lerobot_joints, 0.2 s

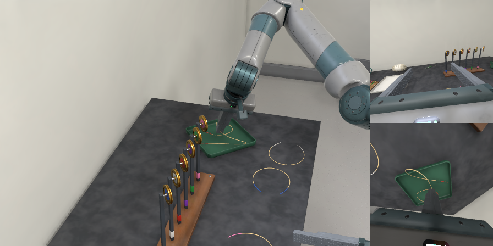R joints 33 116 -38 140 -97 90 -19, 275 -599 50, -6 -43 -90, 83 -53 20, 0. L joints 49 32 -26 125 -115 56 10, 629 40 228, 54 -84 -10, -84 -54 5, 128. Torso joints 570. Camera 1174 488 964, -49 -69 -54, -81 58 -1
{"right_j1.pos": 32.8, "right_j2.pos": 115.9, "right_j3.pos": -38.3, "right_j4.pos": 140.0, "right_j5.pos": -97.1, "right_j6.pos": 89.7, "right_j7.pos": -19.2, "right_grip.pos": 0, "left_j1.pos": 49.3, "left_j2.pos": 31.8, "left_j3.pos": -25.5, "left_j4.pos": 125.0, "left_j5.pos": -114.8, "left_j6.pos": 55.6, "left_j7.pos": 10.3, "left_grip.pos": 100, "t1.pos": 570.0}

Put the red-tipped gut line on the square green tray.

{"right_j1.pos": 32.8, "right_j2.pos": 116.2, "right_j3.pos": -44.5, "right_j4.pos": 134.3, "right_j5.pos": -101.3, "right_j6.pos": 84.2, "right_j7.pos": -28.7, "right_grip.pos": 0, "left_j1.pos": 49.3, "left_j2.pos": 31.8, "left_j3.pos": -25.5, "left_j4.pos": 125.2, "left_j5.pos": -114.7, "left_j6.pos": 55.6, "left_j7.pos": 10.3, "left_grip.pos": 100, "t1.pos": 570.0}
